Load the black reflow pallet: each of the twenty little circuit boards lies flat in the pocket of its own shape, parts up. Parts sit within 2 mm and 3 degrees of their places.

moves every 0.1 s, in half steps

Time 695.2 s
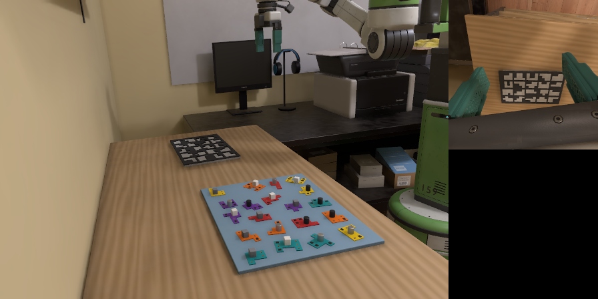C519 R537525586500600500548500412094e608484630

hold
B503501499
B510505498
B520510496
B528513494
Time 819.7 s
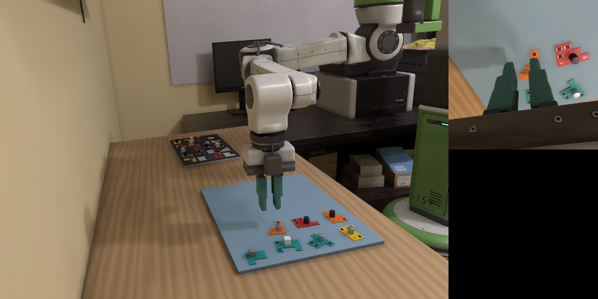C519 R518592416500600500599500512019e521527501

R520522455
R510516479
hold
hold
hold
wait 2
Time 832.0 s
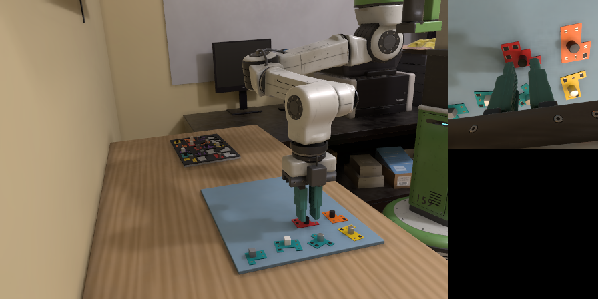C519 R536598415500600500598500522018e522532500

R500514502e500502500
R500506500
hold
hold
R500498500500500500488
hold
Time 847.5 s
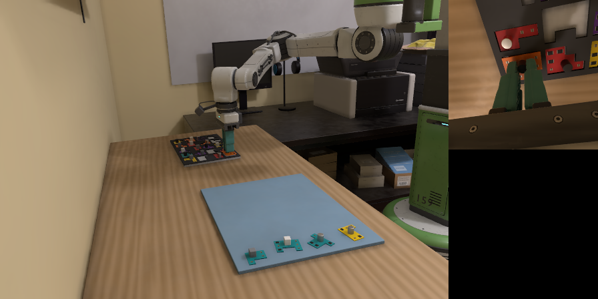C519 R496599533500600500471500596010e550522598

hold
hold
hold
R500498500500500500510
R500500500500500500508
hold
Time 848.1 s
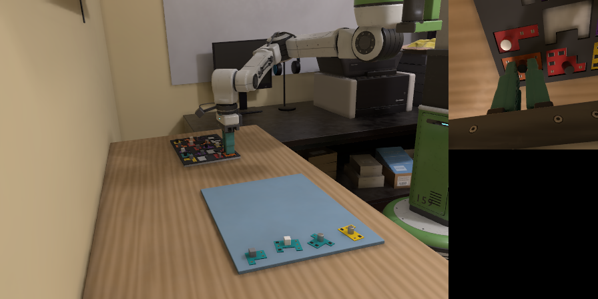C519 R496600533500600500471500596013e550522598

hold
hold
hold
R500486500
R500466500e498474500
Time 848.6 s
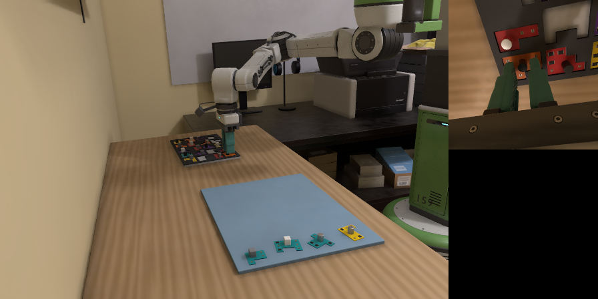C519 R496599533500600500471500596018e550522598

R504458490
R507464473500502500500
R511474445
R518482416500504498500
R522488394500506498500e444498446
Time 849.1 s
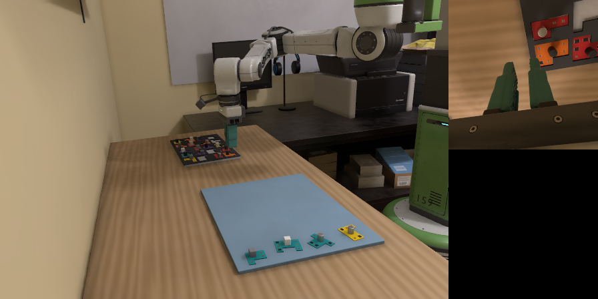C519 R499591520500600500473500596018e545517594

R523492388500506500500e440498433
R523494388500504500500e443502432
R524496391500506500500e445508428
R522496390498506500500e448508422
R522498390498506500500e451506417
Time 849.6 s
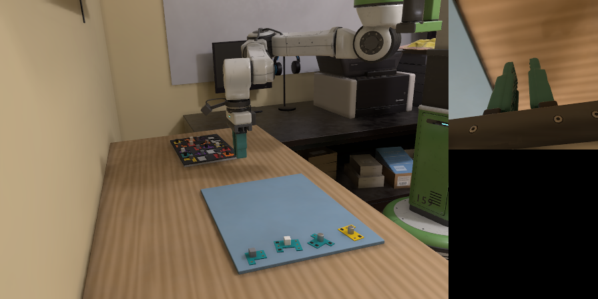C519 R505590491500600500478500598018e530518575

R522500390500506500500e453506407
R522498390500506500500e457506404
R522498390500506500500
R522498390500506500500
R523500388498506500500
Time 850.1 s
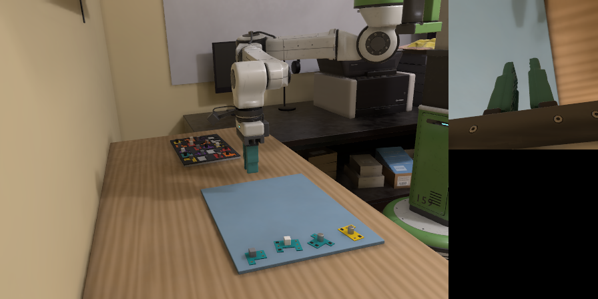C519 R510590465500600501483499599018e520520549

R522502390498506500500e483508398
R524502391500506500500e489502397
R524500391500506502500e494500390
R522502390500506502500e501508395
R522500390e508506392
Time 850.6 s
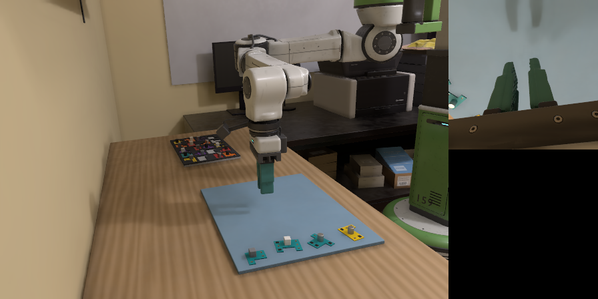C519 R517590433500600500489500599018e517522521

R522500390498504500500e514502391
R522506390498506500500
R520506394498506500500
R521510398500506500500
R518518416e535508413
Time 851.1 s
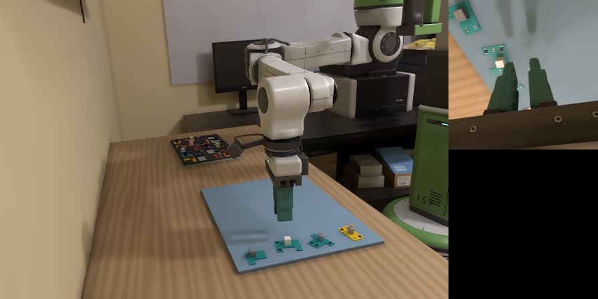C519 R522592407501600500493500600018e523525493

R514522440500504502500e529508438
R506520466
hold
R500502498
hold
hold
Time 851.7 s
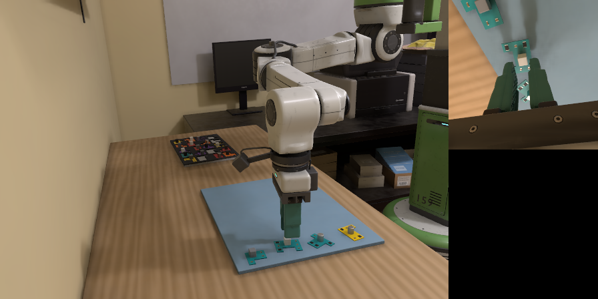C519 R524596399500600500495500600018e528526484

hold
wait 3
R500512502
R500522502
R500524502
R500514500500500500488
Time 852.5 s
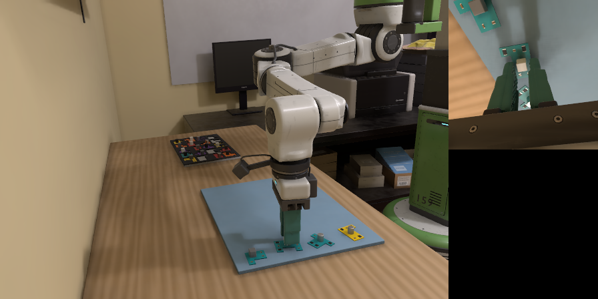C519 R524600399500600500495500600018e528528484

R500508500
R500502500
hold
hold
hold
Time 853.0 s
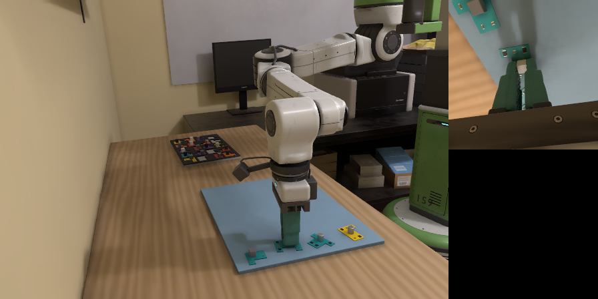C519 R524600399500600500495500600011e528529484

R500496500
R500478500
R499460504500502500500
R495458515500510500500
R493466529500522500500
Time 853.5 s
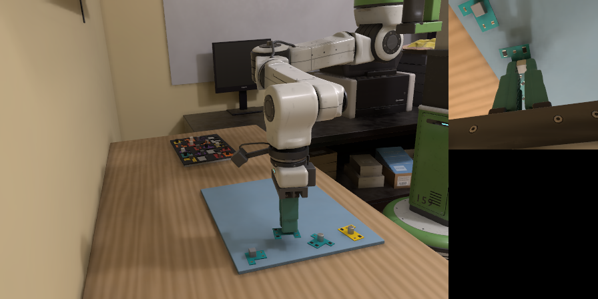C519 R523594401500600500500500600011e527526486

R485478554500540500500e475482555
R478484573500556500500e470484572
R474490583500568498500e472492584
R476494583500572498500e476498585
R476496583500574500500e480500584
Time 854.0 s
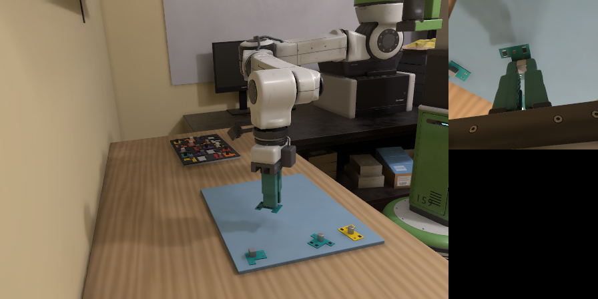C519 R517591420500600499552501585011e520523504

R476498585502574500500e484502583
R474494583500576498500e488500581
R476498583500576498500e492502582
R476500583500576498500e496502583
R476498583502574500500e499498577
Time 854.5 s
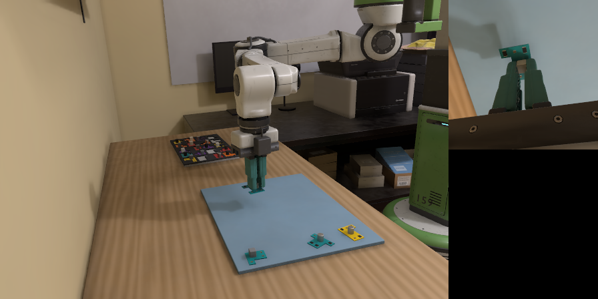C519 R511590442500600499594500533011e517524526

R474500583502574500500e503500578
R474500583500574500500e507504578
R476498583500576500500e511500581
R476498583500576498500
R476500583500574498500
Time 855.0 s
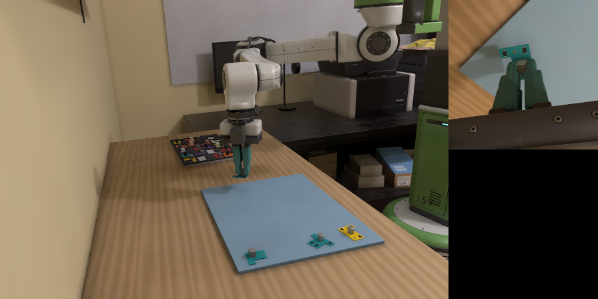C519 R504590464500600500594500466011e519524547

R476500585500574500500
R476500585502574500500e523500571
R476498583500574500500e525500567
R474500583500576500500e528500565
R474500583500576500500
